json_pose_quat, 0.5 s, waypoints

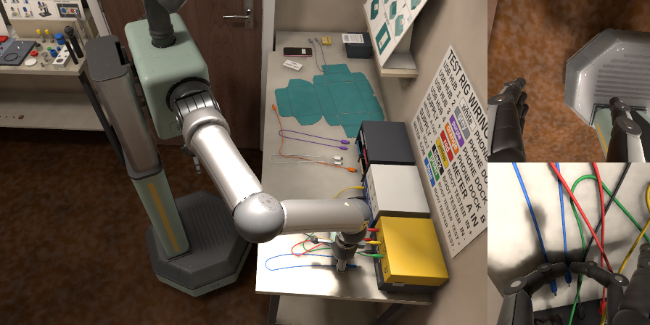R 376 -576 830, 10 9 -99, 44 89 12, 2, tips 0 -11 129, 23 102 129, 0 9 131, -23 102 129. L 97 254 471, 0 0 -100, 0 -100 0, 126, tips 0 76 145, 23 -74 147, 0 -74 147, -23 -74 147. Base. Camera -42 -901 1891, 21 58 -79, 93 -36 -2
{"right": {"position": [0.376, -0.576, 0.830], "rotation": [0.038, 0.230, 0.971, 0.053], "gripper": 0.002, "thumb": [0.000, -0.011, 0.129], "index": [0.023, 0.102, 0.129], "middle": [0.000, 0.009, 0.131], "ring": [-0.023, 0.102, 0.129]}, "left": {"position": [0.097, 0.254, 0.471], "rotation": [0.002, -1.000, -0.001, 0.002], "gripper": 0.126, "thumb": [0.000, 0.076, 0.145], "index": [0.023, -0.074, 0.147], "middle": [0.000, -0.074, 0.147], "ring": [-0.023, -0.074, 0.147]}, "base": [0.000, 0.000, 0.000]}

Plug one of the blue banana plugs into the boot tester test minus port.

{"right": {"position": [0.377, -0.577, 0.824], "rotation": [0.038, 0.230, 0.971, 0.052], "gripper": 0.013, "thumb": [0.000, -0.016, 0.129], "middle": [0.000, 0.015, 0.131]}, "left": {"position": [0.097, 0.254, 0.470]}}
